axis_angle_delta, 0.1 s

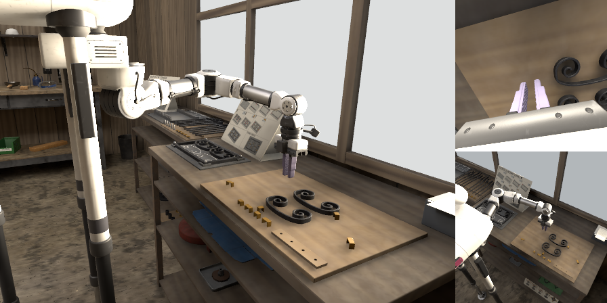R 707 -212 65, -1 0 -100, 0 -100 0, 16. Base. Camera 34 -1001 434, 47 84 -28, 87 -49 1

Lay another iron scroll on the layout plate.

position: 0.1 -5.5 0.0; rotation: -0.64 -0.76 -0.09 0.3
base: 0.0 0.0 0.0
